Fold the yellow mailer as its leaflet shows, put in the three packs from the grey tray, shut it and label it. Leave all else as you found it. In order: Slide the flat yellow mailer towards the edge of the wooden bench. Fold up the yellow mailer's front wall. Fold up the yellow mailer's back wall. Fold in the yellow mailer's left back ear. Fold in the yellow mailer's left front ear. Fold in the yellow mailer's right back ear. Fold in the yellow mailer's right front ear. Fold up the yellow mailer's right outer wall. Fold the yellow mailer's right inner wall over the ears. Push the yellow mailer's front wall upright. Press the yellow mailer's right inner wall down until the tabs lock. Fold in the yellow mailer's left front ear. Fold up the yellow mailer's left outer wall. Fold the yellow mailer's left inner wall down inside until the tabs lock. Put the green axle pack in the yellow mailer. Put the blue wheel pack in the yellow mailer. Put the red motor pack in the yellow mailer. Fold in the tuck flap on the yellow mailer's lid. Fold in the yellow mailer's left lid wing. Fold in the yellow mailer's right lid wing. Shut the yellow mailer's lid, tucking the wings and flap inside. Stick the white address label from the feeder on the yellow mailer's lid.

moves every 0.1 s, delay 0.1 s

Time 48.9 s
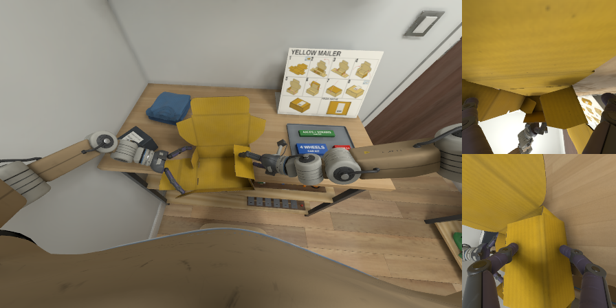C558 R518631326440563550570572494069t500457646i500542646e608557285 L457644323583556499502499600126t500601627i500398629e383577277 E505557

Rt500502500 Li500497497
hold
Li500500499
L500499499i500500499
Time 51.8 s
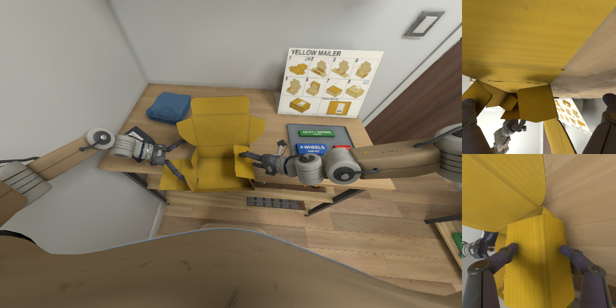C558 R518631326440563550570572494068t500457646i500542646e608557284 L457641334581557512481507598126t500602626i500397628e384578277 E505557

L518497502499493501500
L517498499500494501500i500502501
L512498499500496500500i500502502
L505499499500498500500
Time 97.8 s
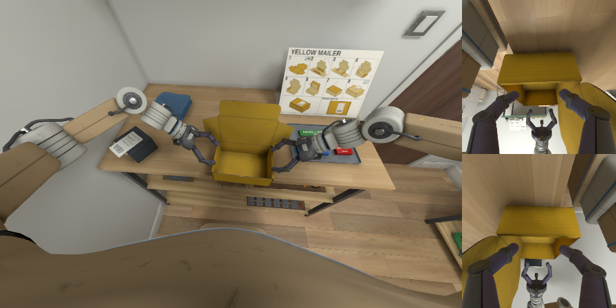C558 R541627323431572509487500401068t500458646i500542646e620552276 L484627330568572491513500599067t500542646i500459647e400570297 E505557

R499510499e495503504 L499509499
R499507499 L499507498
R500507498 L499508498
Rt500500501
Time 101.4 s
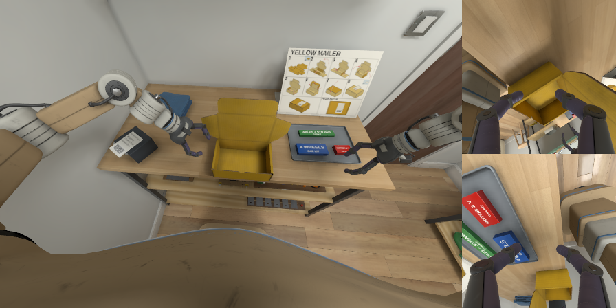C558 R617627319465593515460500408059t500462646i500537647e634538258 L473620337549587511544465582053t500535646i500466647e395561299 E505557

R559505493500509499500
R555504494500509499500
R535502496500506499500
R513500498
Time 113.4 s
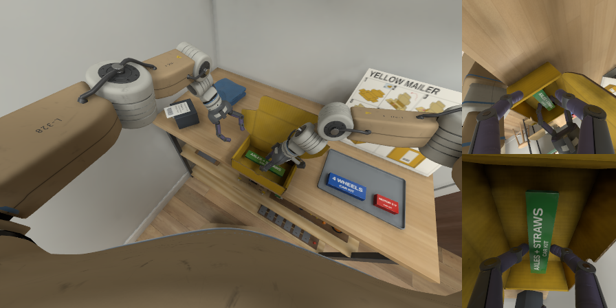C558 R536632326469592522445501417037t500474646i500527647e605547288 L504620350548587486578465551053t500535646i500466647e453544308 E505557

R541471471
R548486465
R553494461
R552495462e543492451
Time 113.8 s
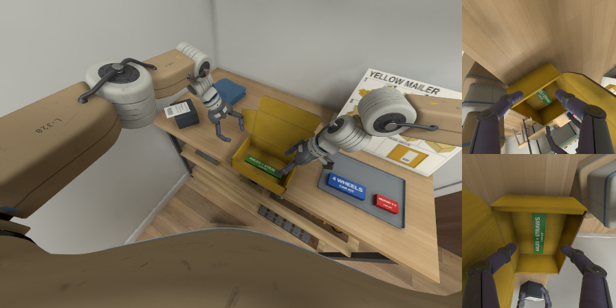C558 R552622314469592522444501417078t500452646i500547647e623542274 L504620350548587486578465551053t500535646i500466647e452544308 E505557

R554497465
R556499471499499500500
R557505483499498500500
R560509494499497499500
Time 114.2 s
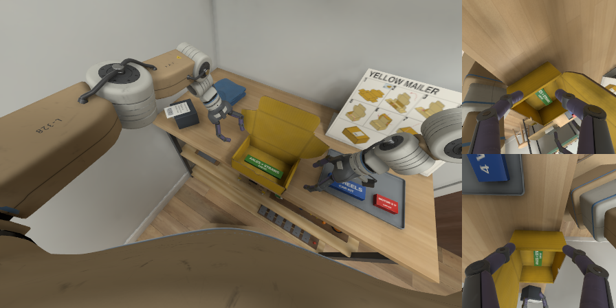C558 R575622302468592521445500416079t500452646i500548647e637540251 L504620350548587487578465551053t500535646i500466647e452544308 E505557

R562511502500497499500
R562512504500497499500
R560512505500497499500
R557511504500497499500
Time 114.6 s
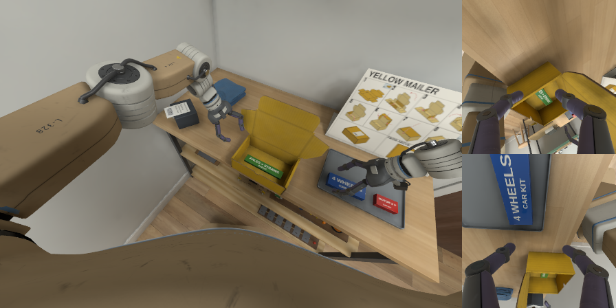C558 R600627302468593519449500414079t500452646i500548647e640540241 L503620350548587487578465551053t500535646i500466647e452544308 E505557

R537506502
R513501500500499499500
hold
hold
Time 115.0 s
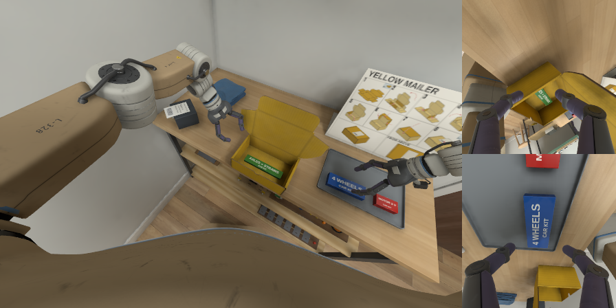C558 R613630303467593518451500413079t500452646i500548647e640540241 L503620350548587487578465551053t500535646i500466647e452544308 E505557

hold
hold
hold
R498498500
hold
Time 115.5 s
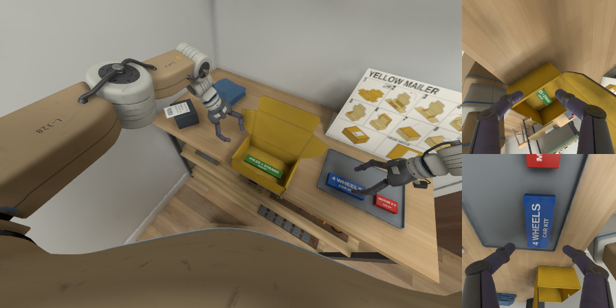C558 R613629303468593518451500413079t500452646i500548647e640540241 L503620350548587487578465551053t500535646i500466647e452544308 E505557

hold
hold
R499517499t500506500i500495500
R499534499
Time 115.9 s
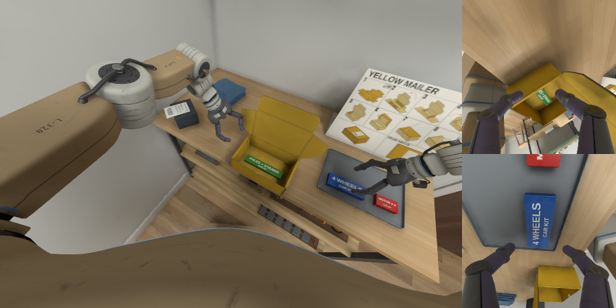C558 R613632304468593518451500413078t500453646i500547647e640541242 L503620350548587487578465551053t500535646i500466647e452544308 E505557

R499536499t500505500i500495500e495511515
R499527499t500504500i500495500
R499515499t500504500i500495500
R498507498t500504500i500495500
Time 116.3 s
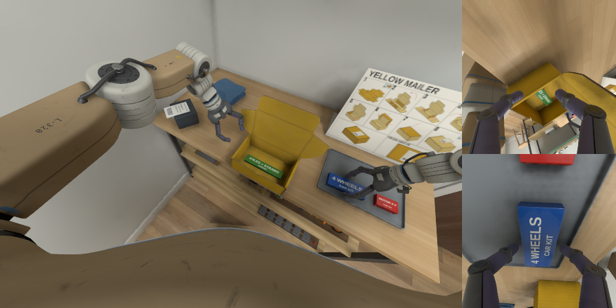C558 R613644303467593518451500413065t500459646i500541647e638545246 L503620350548587487578465551053t500535646i500466647e452544308 E505557

Rt500505500i500495500
Rt500505500i500495500
Rt500505500i500495500
Rt500505500i500495500
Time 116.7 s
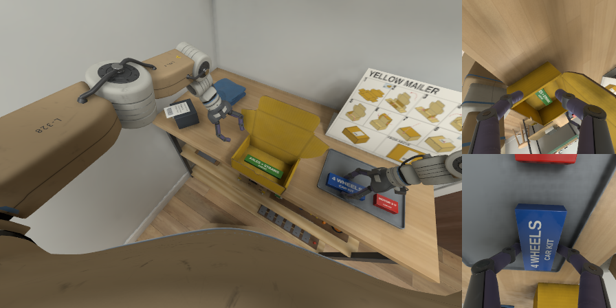C558 R613645304468593518451500413054t500465646i500536647e638545246 L503620350548587487578465551053t500535646i500466647e452544308 E505557

Rt500502500i500499500
R499497499t500503499i500495499
R499491499t500506498i500489498
R499483499t500509498i500485497
R499470499
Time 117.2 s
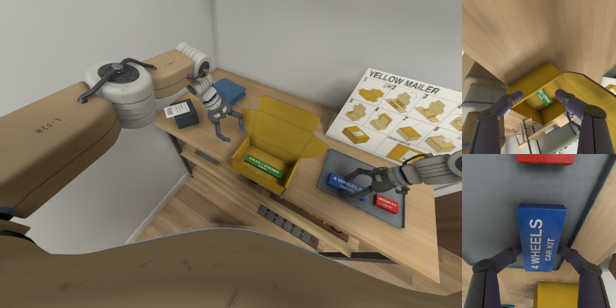C558 R613642304468593518451500413051t500466646i500534646e638544245 L503620350548587487578465551053t500535646i500466647e452544308 E505557

R499462499t500510498
R499471499
hold
hold
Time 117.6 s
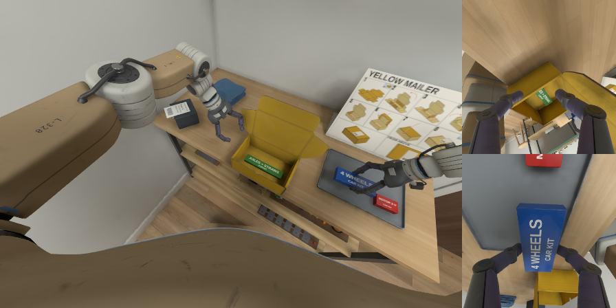C558 R613632304468593519451500413050t500467646i500534646e640540242 L503620350548587487578465551053t500535646i500466647e452544308 E505557

hold
hold
R472491496500501500500
R446483494500503500500
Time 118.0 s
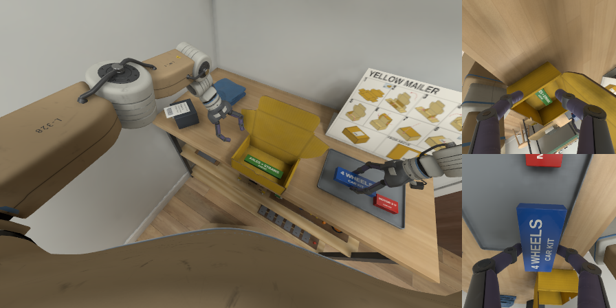C558 R609631303468593518450500413050t500467646i500534646e639540241 L503620350548587487578465551053t500535646i500466647e452544308 E505557

R433480493500504500500
R432480494500503500500
R432481497500503501500e490498533
R433483501500503501500
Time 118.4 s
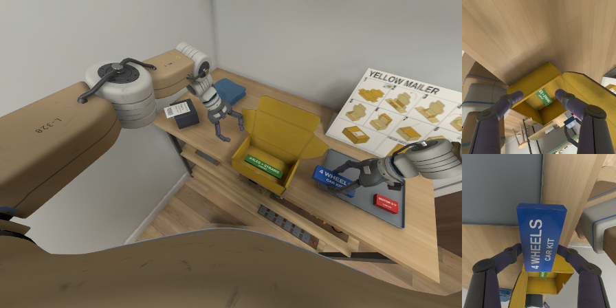C558 R582624302469593520446500416050t500467646i500534646e638540249 L503620350548587487578465551053t500535646i500466647e452544308 E505557

R436489513
R438496525
R441500534
R443502537e451505555
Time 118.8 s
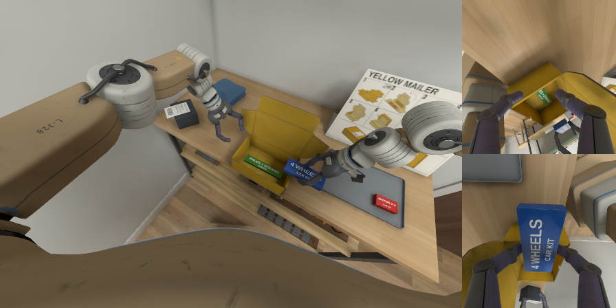C558 R557622311469593520445500417050t500467646i500534646e625542272 L504621350548587487578465551053t500535646i500466647e452544308 E505557

R444503537e448503548
R445508536
R459526526
R477544514
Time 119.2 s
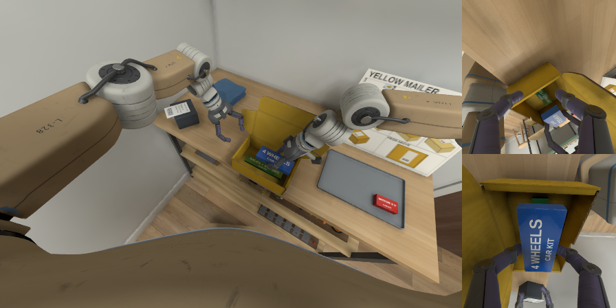C558 R537627325469593520445499416050t500467646i500534646e605546288 L504621350548587487578465551053t500535646i500466647e453544307 E505557

R491542505
R498530501
R501515499
R501508499
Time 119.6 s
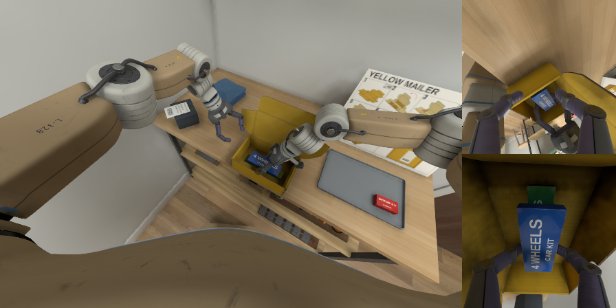C558 R534641327469593520445500416050t500467646i500534646e601554289 L504621350548587487578465551053t500535646i500466647e453544308 E505557

R501503499
hold
hold
hold
hold
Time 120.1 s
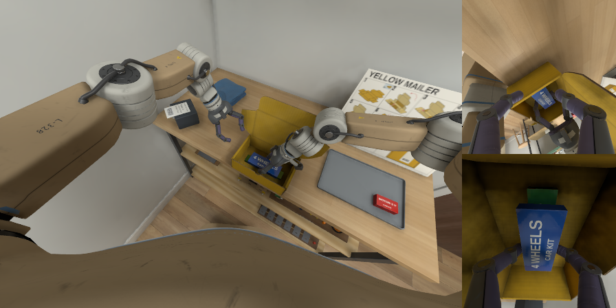C558 R535642327469593521445500417050t500467646i500534646e601555289 L504621350548587487578465551053t500535646i500466647e453544308 E505557

hold
R500498498
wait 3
R499498499t500505499i500493499
R499492499t500499500i500499500
R500471498t500498500i500502500
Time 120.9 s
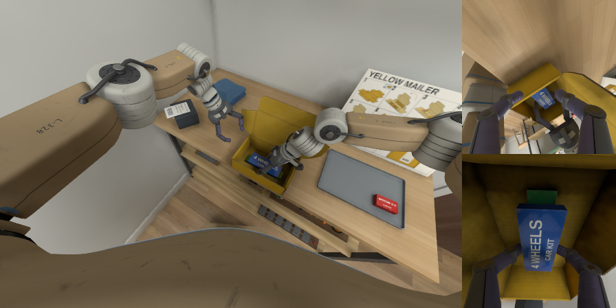C558 R535642327469593521445500417051t500467646i500534646e601554289 L504621350548587487578465551053t500535646i500466647e453544308 E505557

R504451495t500496500i500504500e511468502
R519450485t500491500i500509500e524468493
R535464474i500509500
R547479466i500505500
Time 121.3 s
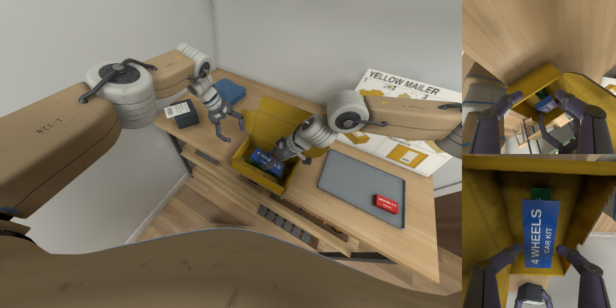C558 R540625323469593521445500417063t500460646i500540647e612543285 L504621350548587486578465551053t500535646i500466647e453544307 E505557

R551490464t500498500
R552495462
R554496462
R555497465
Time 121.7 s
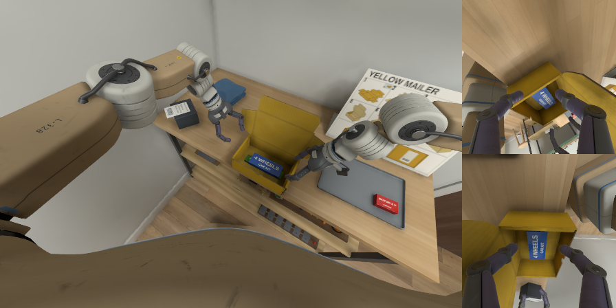C558 R561621308469593521445500417070t500456646i500543646e630541265 L504620350548587486578465551053t500535646i500466647e452544308 E505557

R556500471
R559503477
R560505483500499499500
R562506486500498499500
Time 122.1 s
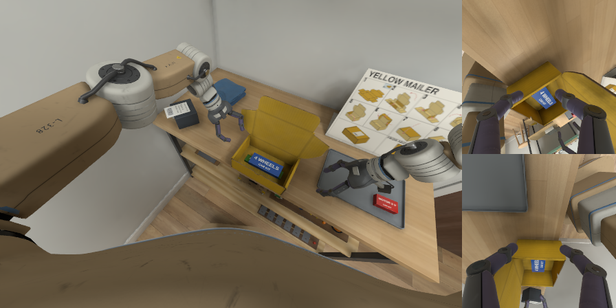C558 R584622298468593521445500417070t500456646i500543646e640540241 L504620350548587487578465551053t500535646i500466647e452544308 E505557

R562506487
R562507488500498500500
R560506488
R562506487500498499500
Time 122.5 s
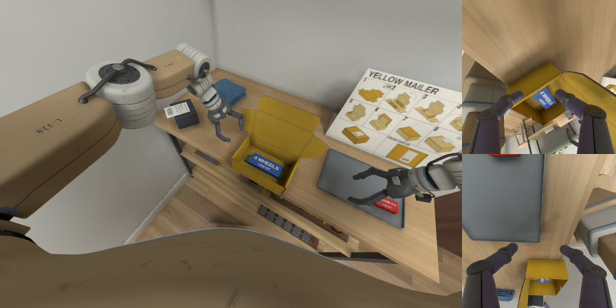C558 R610625293468592520447500415070t500456646i500543646e641538228 L503620350548587487578465551053t500535646i500466647e452544308 E505557

R562506487
R561507487500498499500
R557506488
R536503493
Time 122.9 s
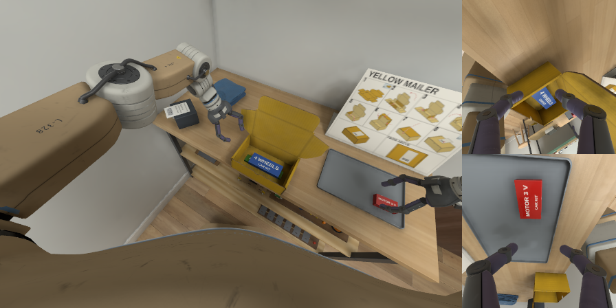C558 R635629287467592520449500414070t500456646i500543646e641538228 L503620350548587487578465551053t500535646i500466647e452544308 E505557

R514500497
R500498499
hold
hold
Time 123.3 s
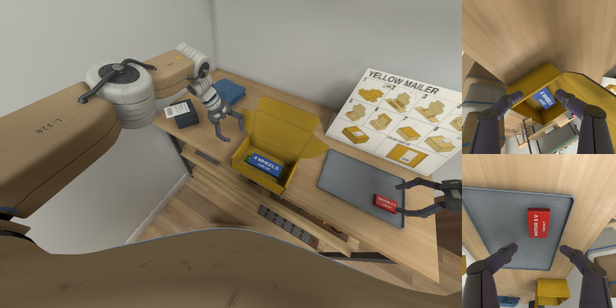C558 R642629286467593519449500414070t500456646i500543646e641539229 L503621350548587487578465551053t500535646i500466647e452544308 E505557

hold
hold
R498499500
hold
hold
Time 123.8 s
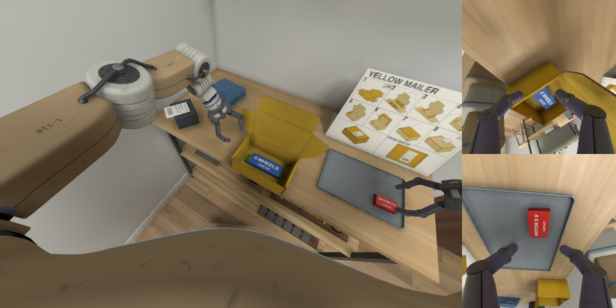C558 R642630286468593519449500414070t500456646i500543646e641539229 L503620350548587487578465551053t500535646i500466647e452544308 E505557

hold
R501517498500499500500t500505500i500495500
R503534497500498500500
R502536497t500505500i500495500
R501527498t500505500i500495500
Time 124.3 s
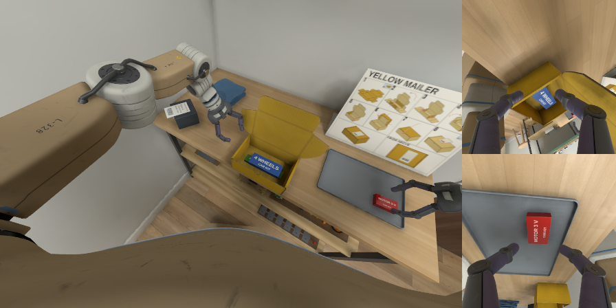C558 R643639286467593518451500413063t500460646i500540646e641542234 L503620350548587487578465551053t500535646i500466647e452544308 E505557

R499515499t500505500i500495500
R499506499t500505500i500495500
Rt500505500i500495500
R499499499t500505500i500495500
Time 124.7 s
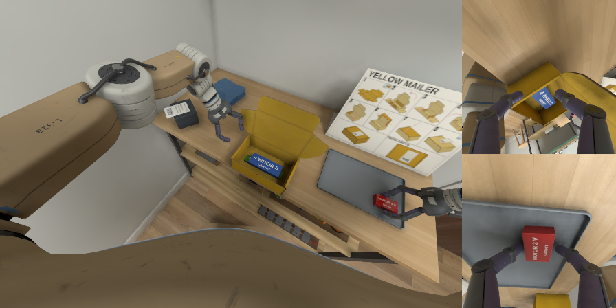C558 R643645286467593519451500413052t500466646i500534647e640544235 L503620350548587487578465551053t500535646i500466647e452544308 E505557

Rt500505500i500495500
Rt500505500i500495500
Rt500505500i500495500
R499497499t500501500i500498500
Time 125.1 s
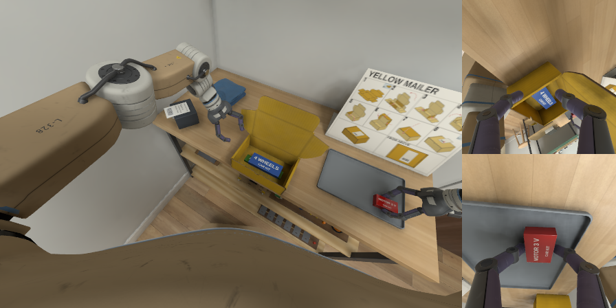C558 R643645286467593519451500413043t500471646i500530647e640544235 L503620350548587487578465551053t500535646i500466647e452544308 E505557

R499491499t500503499i500493498
R498483499t500507498i500488497
R498470499t500509497i500486496
R499462499
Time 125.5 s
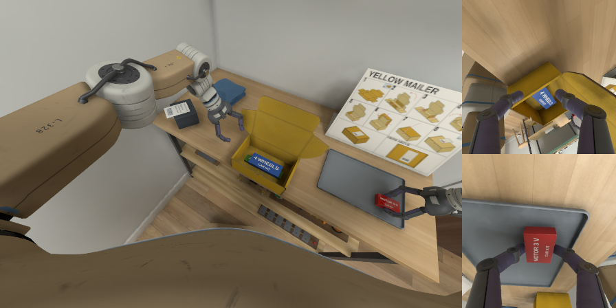C558 R643641286468593519451500413041t500472646i500529646e641542232 L503621350548587487578465551053t500535646i500466647e452544308 E505557

R499471498t500509498i500487497
hold
hold
hold
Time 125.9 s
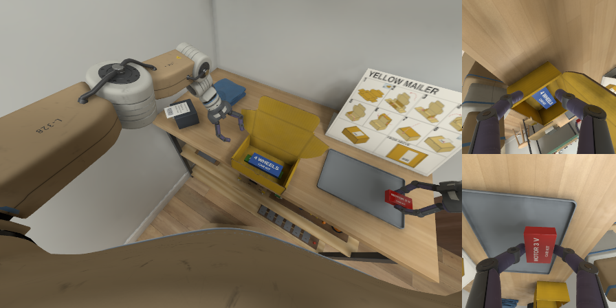C558 R643632286468593519451501413040t500472646i500528646e641540230 L503620350548587487578465551053t500535646i500466647e452544308 E505557

hold
L497498497 B500500499
L496498496500499500500 B500501497
L495498496 B501502495
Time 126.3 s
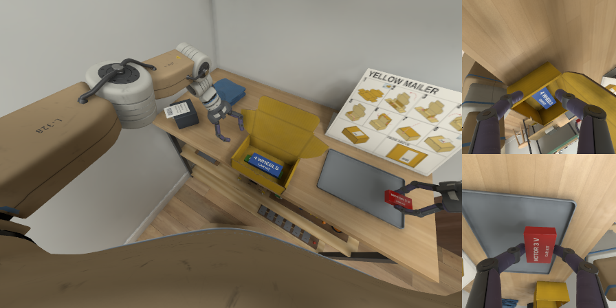C558 R643632286467593519451500413040t500472646i500528646e641540230 L503620350548587487578465552053t500535646i500466647e451544308 E505557

L494499496500498500500 B501502493
L493499496 B501502491
L493498495500498500500 B501503489
R499498499 L492498494500498500500 B501504488
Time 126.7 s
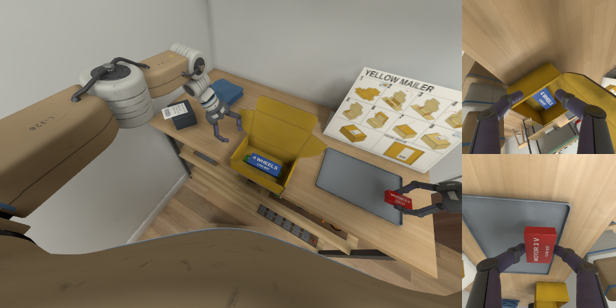C558 R643632286467593519451500413040t500472646i500528646e641540230 L501621350548587488577465554053t500535646i500466647e448545309 E505557

L490499494500497500500 B502504487
L489498494500497499500 B502504485
L489498494500497499500 B502505483
L489498494500497500500 B502505482
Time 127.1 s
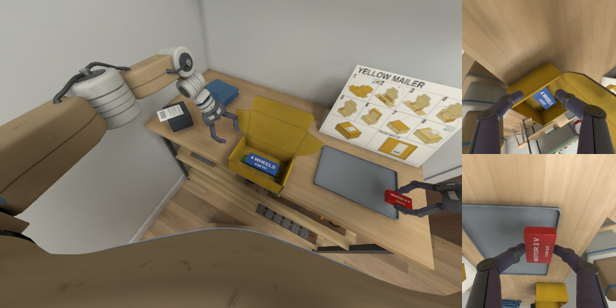C558 R643632286467593519451500413040t500472646i500528646e641540230 L498621349549587490574465557053t500535646i500466647e436549311 E505557

L488498494500496500500 B502506481
L487499494500496500500 B502506480
L487499494500496500500 B503506479
L487498494500496499500e483512496 B503506478
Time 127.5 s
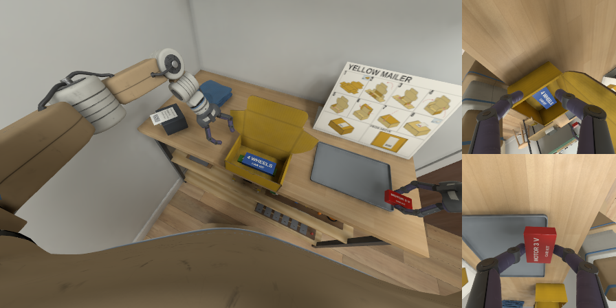C558 R643632286467593519451500413040t500472646i500528646e641540230 L493620347549587493571465561053t500535646i500466647e427552311 E505557

L486498494500495499500 B503507476
L485499493500495500500 B503507476
L485499492500495500500 B503507475
L486499492500495500500 B503507475
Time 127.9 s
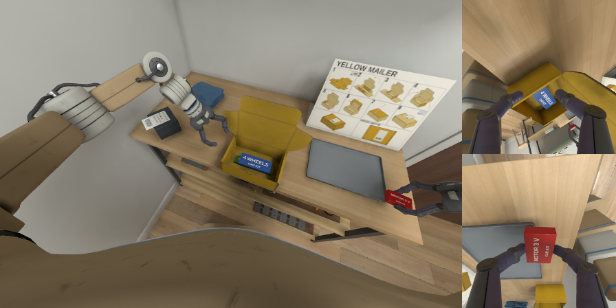C558 R643632286467593519451500413040t500472646i500528646e641540230 L487620346550587497567464566053t500535646i500466647e418557308 E505557

L486499492500495500500 B503508474
L486498493500495500500 B503508474
L485499492499495500500 B503508474
L486499492499495499500 B503507475
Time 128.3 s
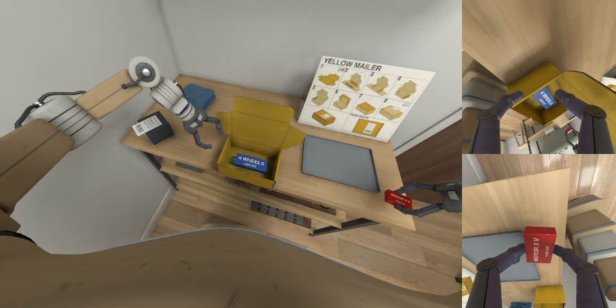C558 R643632286467593519451500413040t500472646i500528646e641540230 L482620343550587500562465570053t500535646i500466647e410560306 E505557

L486499491500495500500 B503507474
L486499492500495500500 B503507474
L487499491500496500500 B503508475
L486499492500496500500 B503507476
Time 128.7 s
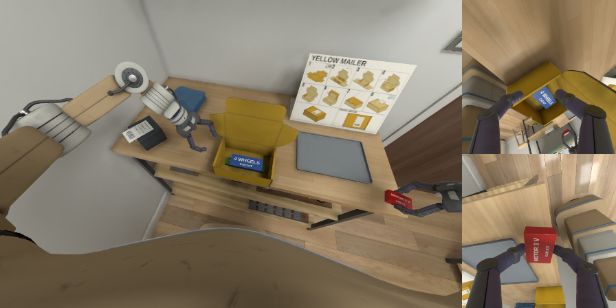C558 R643632286467593519451500413040t500472646i500528646e641540231 L477620340550587504556465575053t500535646i500466647e403563302 E505557

L486499491500495500500 B503507476
L488498491500495499500 B503507476
L489499491500496499500 B503507477
L489499493500496500500 B502506479
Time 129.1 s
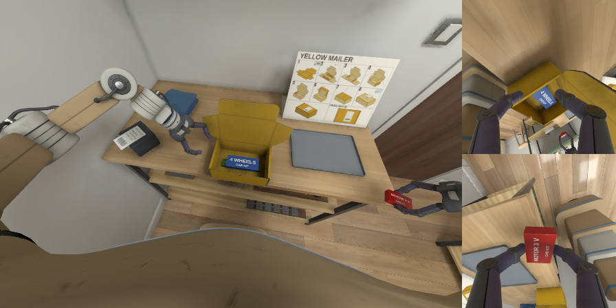C558 R643632286467593519451500413040t500472646i500528646e641540231 L472620337550587507551464578053t500535646i500466647e397564299 E505557

L490499492500496500500 B502506479
L490499492500496500500 B502506480
L490499492500497500500 B502505482
L492499493500497500500 B502505483
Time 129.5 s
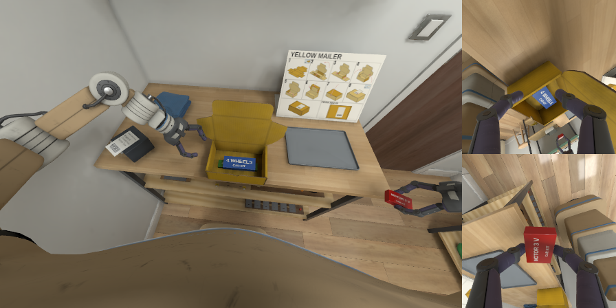C558 R643632286467593519451500413040t500472646i500528646e641540231 L468620334549587510547464581053t500535646i500466647e393565296 E505557

L493498494500497500500 B502504485
L493498495500497500500 B502504486
L493499494 B502503488
L494499495500498500500 B501503490
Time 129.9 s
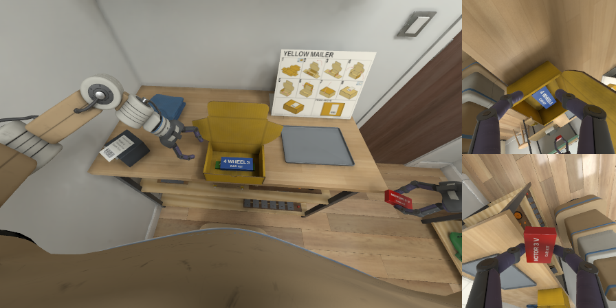C558 R643632286467593519451500413040t500472646i500528646e641540231 L466620333548587512544464582053t500535646i500466647e390565293 E505557

L496499495 B501503491
L496499496500498500500 B501502493
B501502494
L498499498
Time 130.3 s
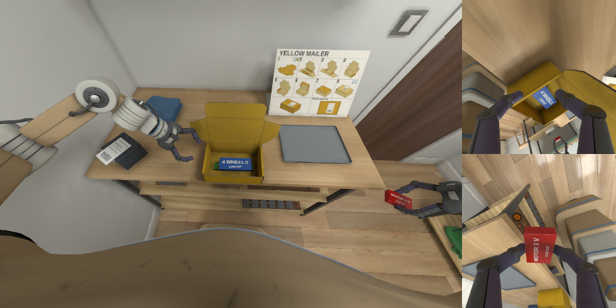C558 R643632286467593519451500413040t500472646i500528646e641540231 L464620331548587513542464584053t500535646i500466647e388566292 E505557

B500501498
hold
L499499499
hold
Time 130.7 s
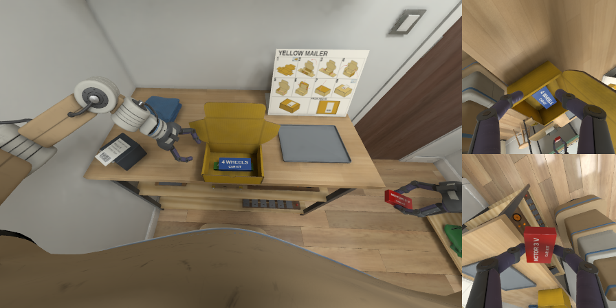C558 R643632286467593519451500413040t500472646i500528646e641540231 L464620331548587513542464584053t500535646i500466647e388566292 E505557

hold
R473495509500496500500
R448492519500493500500
R434490525500491500500
R435490524500491500500
